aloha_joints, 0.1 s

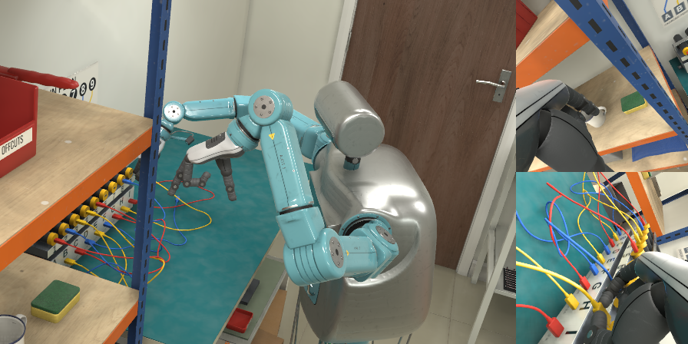R joints 105 62 -102 70 126 -52 -80, 616 -403 908, 30 -10 -95, 37 93 2, 0, tips 18 36 106, 19 58 107, 7 45 63. L joints 130 49 -58 91 85 -115 39, 475 300 1273, 0 0 -100, -100 0 0, 72, tips 15 12 123, 16 -105 124, 6 -44 74. Torso joints 231. Base. Camera 565 1471 1938, -14 -88 -46, -99 9 14
[2.266, 0.859, -1.016, 1.591, 1.480, -2.016, 0.686, 0.75, 0.015, 0.012, 0.123, 0.016, -0.105, 0.124, 0.006, -0.044, 0.074, 1.825, 1.087, -1.782, 1.229, 2.204, -0.901, -1.401, 0.00, 0.018, 0.036, 0.106, 0.019, 0.058, 0.107, 0.007, 0.045, 0.063, 0.231, 0.000, 0.000, 0.000]

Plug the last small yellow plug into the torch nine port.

[2.266, 0.859, -1.016, 1.591, 1.480, -2.016, 0.687, 0.75, 0.015, 0.012, 0.123, 0.016, -0.106, 0.124, 0.006, -0.044, 0.074, 1.796, 1.087, -1.755, 1.199, 2.251, -0.891, -1.429, 0.00, 0.020, 0.053, 0.095, 0.022, 0.041, 0.096, 0.007, 0.044, 0.063, 0.231, 0.000, 0.000, 0.000]
